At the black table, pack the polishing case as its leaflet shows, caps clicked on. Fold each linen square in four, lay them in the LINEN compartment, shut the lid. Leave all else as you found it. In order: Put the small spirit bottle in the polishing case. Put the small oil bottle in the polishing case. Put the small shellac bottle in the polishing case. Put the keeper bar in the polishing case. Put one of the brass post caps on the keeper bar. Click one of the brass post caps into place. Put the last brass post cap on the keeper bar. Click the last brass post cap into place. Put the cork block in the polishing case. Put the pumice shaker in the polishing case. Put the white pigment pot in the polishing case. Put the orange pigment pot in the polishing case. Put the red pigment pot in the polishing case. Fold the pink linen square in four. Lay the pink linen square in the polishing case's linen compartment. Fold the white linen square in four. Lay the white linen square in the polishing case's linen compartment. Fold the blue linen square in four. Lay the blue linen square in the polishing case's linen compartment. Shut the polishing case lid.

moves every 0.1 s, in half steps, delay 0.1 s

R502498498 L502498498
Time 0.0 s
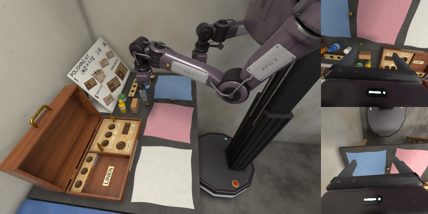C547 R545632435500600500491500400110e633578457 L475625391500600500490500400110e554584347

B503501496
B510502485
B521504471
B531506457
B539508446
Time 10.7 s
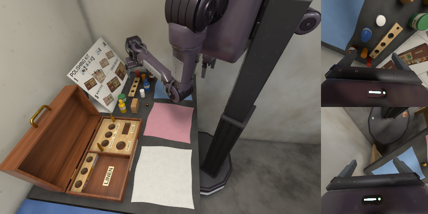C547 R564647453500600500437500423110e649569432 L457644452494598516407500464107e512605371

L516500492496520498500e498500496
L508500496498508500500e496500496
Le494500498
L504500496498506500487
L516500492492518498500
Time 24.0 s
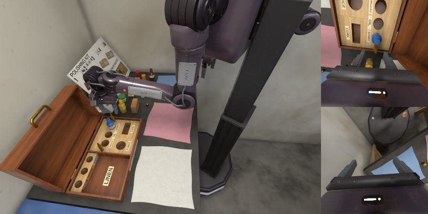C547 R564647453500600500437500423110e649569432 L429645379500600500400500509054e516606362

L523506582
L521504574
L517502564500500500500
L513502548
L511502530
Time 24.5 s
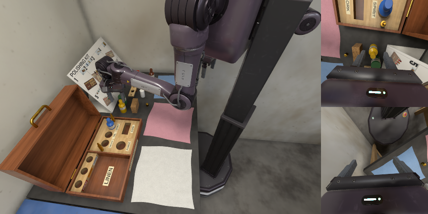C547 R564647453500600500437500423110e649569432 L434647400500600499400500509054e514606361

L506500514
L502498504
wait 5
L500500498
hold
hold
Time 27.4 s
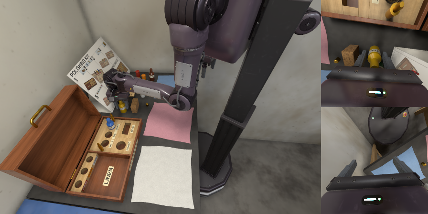C547 R564647453500600500437500423110e649569432 L435665402500600500400500509041e515606360

L502498500500500500465
hold
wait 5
L502480498
L502458496
L504436494
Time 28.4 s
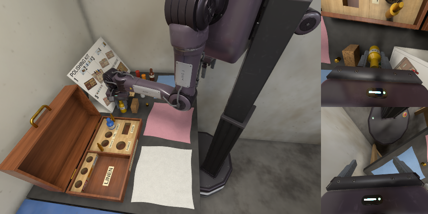C547 R564647453500600500437500423110e649569432 L435663402500600500400500509034e515606360

L508424490
L507434472
L509452452
L513468430
L515480418
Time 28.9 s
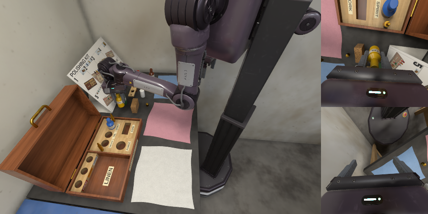C547 R564647453500600500437500423110e649569432 L437646394500600501400500510034e521605361

L508488412
L502494412e520498496
L492500414e506498498
L480504416e492500506
L471512421
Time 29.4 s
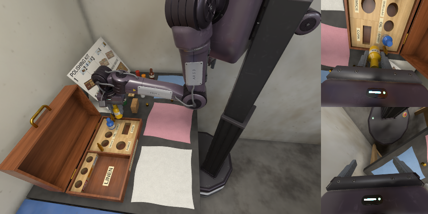C547 R564647453500600500437500423110e649569432 L437644373500600501400500509034e525605361

L467520429
L463526451
L462530475
L470526491
L478520496
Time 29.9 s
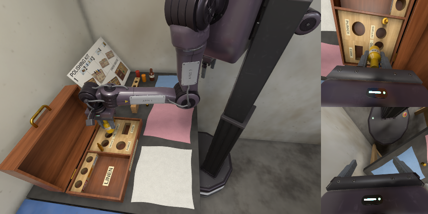C547 R564647453500600500437500423110e648569432 L427651357501600501400501510034e516606362

L488510498
hold
hold
hold
hold
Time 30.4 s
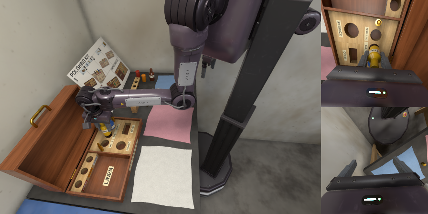C547 R564647453500600500437500423110e648569432 L424653357500600500400500510034e514606361

hold
L504498500
L504498502
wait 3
L502502498
L502506496
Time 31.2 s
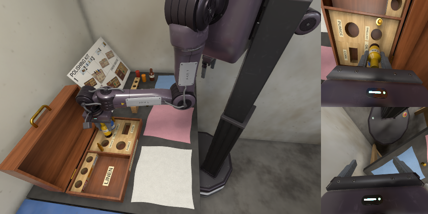C547 R564647453500600500437500423110e648569432 L425653357500600500400500509034e514606361

L502508496
L500508498
L500508498
L502508500
L502508500
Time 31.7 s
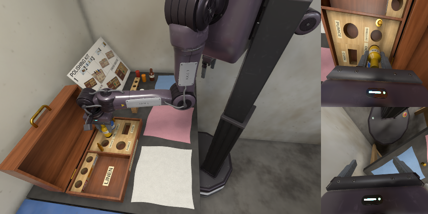C547 R564647453500600500437500423110e648569432 L424656356500600500400500509034e514606361

L502508500
L502508500
L502508500
L502508500
L502508500
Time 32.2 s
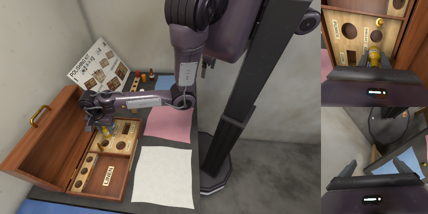C547 R564647453500600500437500423110e648569432 L424659357500600500400500509034e514606361

L502508498
L502508498
L502508500
L502510500
L502510500
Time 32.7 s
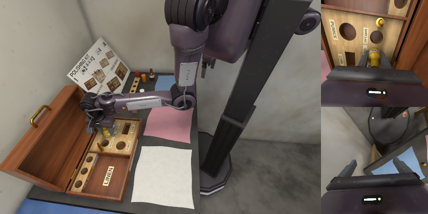C547 R564647453500600500437500423110e648569432 L424661357500600500400500509034e515606360

L502508500
L502504500
hold
L502498500
hold
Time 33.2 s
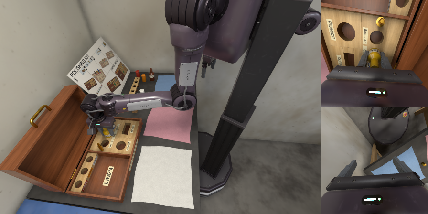C547 R564647453500600500437500423110e648569432 L425663357500600500400500509034e515606360

hold
hold
hold
hold
L502498498500500500520
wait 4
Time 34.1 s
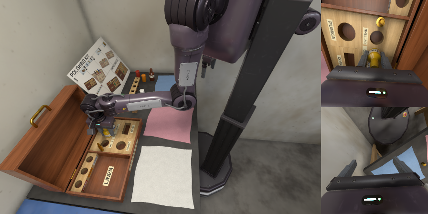C547 R564647453500600500437500423110e648569432 L425663356500600500400500509049e515606360

hold
hold
hold
L502486500
L502472500
L502456500
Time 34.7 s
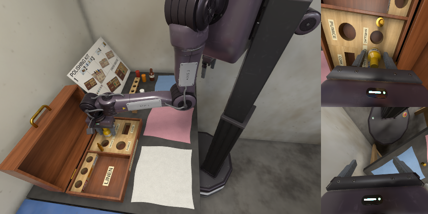C547 R564647453500600500437500423110e648569432 L425660356500600500400500509054e515606361

L502444500
L502440500
L502442500
L502456500
L502472500
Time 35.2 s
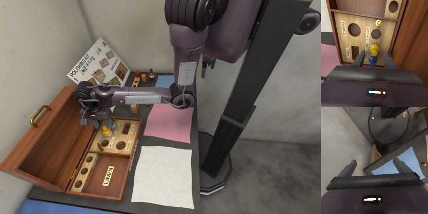C547 R564647453500600500437500423110e648569432 L425645357500600500400500509054e513606362

L500486500
hold
hold
hold
B499500499
B495497490
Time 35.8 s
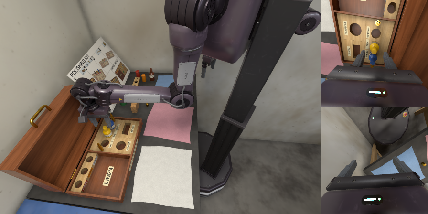C547 R564647453500600500437500423110e648569432 L424644357500600500400500509054e513606363

B488491473
B480486455
B474483445
B472482442
B475484447
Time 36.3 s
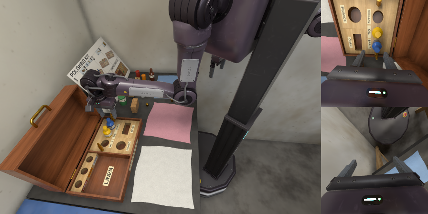C547 R580647451500600500428500431110e662568420 L430644373501600500402501521054e519606368

B481488460
B490493478
hold
hold
hold
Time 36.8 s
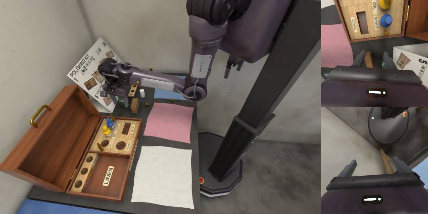C547 R599646447500600500420500440110e675569407 L440644388500600500406500533054e526606372

hold
hold
hold
L504498498
hold
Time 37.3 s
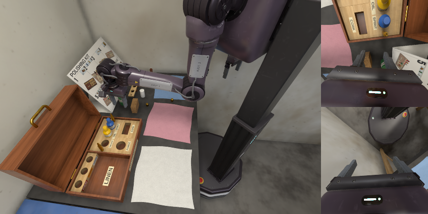C547 R598647447500600500420500440110e675569407 L439644388500600500406500533054e526606372

hold
hold
L510500518
L521500540
L529500563
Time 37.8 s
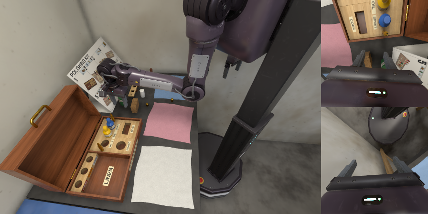C547 R598647447500600500420500440110e675569407 L440644389501600500406500533054e527606372

L533502581
L538504589
L538502589
L538502589
L538502589
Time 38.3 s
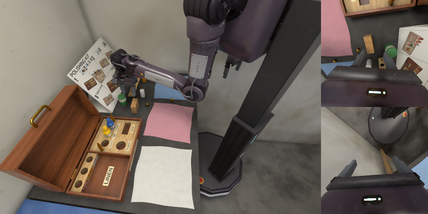C547 R598647447500600500420500440110e675569407 L449645411500600500406500533054e528606371

L538502589
L538502589
L538502589
L538502589
L538502589
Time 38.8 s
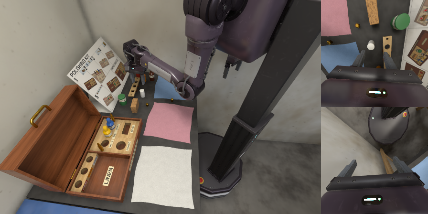C547 R598647447500600500420500440110e675569407 L460646439500600500406500533054e522605376

L538502589500500500497
L538502587500500500497
L538502587502500500497
L533502579
L529500567
